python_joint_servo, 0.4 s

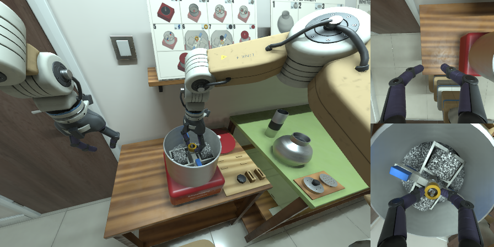R joints 122 7 -118 86 -68 31 -42, 430 -129 237, 1 1 -100, -87 -50 -1, 28, tips 0 -22 146, 0 23 146. L joints 143 14 -121 106 -62 28 -90, 420 164 325, 24 2 -97, 3 -100 -2, 35, tips 0 26 146, 0 -26 147. Torso joints 435. Base. Head -14 38. Camera 112 -21 616, 76 -19 -62, -24 -97 0
right.servo_j([2.136, 0.126, -2.055, 1.504, -1.181, 0.539, -0.730])
right.gripper.move(0.028)
right.move_thumb(0.000, -0.022, 0.146)
right.move_index(0.000, 0.023, 0.146)
left.servo_j([2.492, 0.246, -2.110, 1.847, -1.079, 0.496, -1.570])
left.gripper.move(0.035)
left.move_thumb(0.000, 0.026, 0.146)
left.move_index(0.000, -0.026, 0.147)
torso.move(0.435)
base.move(0.000, 0.000, 0.000)
head.move(-0.245, 0.663)

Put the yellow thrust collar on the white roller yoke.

right.servo_j([2.127, 0.128, -2.056, 1.509, -1.177, 0.528, -0.726])
right.gripper.move(0.013)
right.move_thumb(0.000, -0.019, 0.145)
right.move_index(0.000, 0.018, 0.146)
left.servo_j([2.493, 0.246, -2.110, 1.848, -1.079, 0.495, -1.570])
left.gripper.move(0.036)
head.move(-0.244, 0.663)
